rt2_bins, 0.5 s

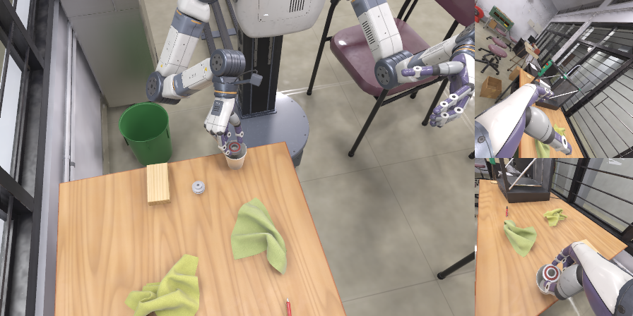R 482 -231 845, 32 28 -91, 66 -75 0, 20, tips 15 23 124, 15 72 125, 6 45 63, -10 43 56, -22 42 51. L 636 122 1144, 4 -99 -10, -100 -3 -7, 96, tips 15 12 123, 21 -106 124, 4 -106 125, -13 -107 122, -28 -104 102. Base. Camera 1059 -343 1712, -52 11 -85, 21 98 -1

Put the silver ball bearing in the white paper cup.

0 128 128 125 128 128 128 197 127 116 130 127 139 130 128 128 128 128 128 128 128 128 128 128 128 128 128 128 128 0 128 128 128 128 128 128 128 128 128 128 128 128 128 128 128 128 128 128
